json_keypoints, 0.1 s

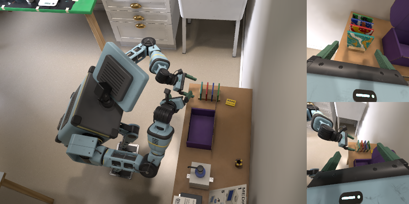R 530 78 320, 22 83 -52, 90 3 43, 110. L 570 274 79, 87 1 -50, 0 -100 -1, 110. Base. Camera 703 -642 1615, -20 45 -87, 97 19 -13
{"right": {"points": [503.3, -21.2, 382.0, 471.2, 76.4, 292.2, 588.5, 79.9, 348.1]}, "left": {"points": [466.3, 273.2, 138.0, 570.7, 209.4, 77.6, 570.3, 339.3, 79.5]}, "base": [0.0, 0.0, 0.000]}

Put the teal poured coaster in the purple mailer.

{"right": {"points": [503.3, -21.3, 382.3, 471.1, 76.3, 292.6, 588.4, 79.8, 348.4]}, "left": {"points": [465.9, 268.2, 133.3, 569.8, 203.7, 72.8, 570.5, 333.6, 74.9]}, "base": [0.1, 0.0, 0.000]}
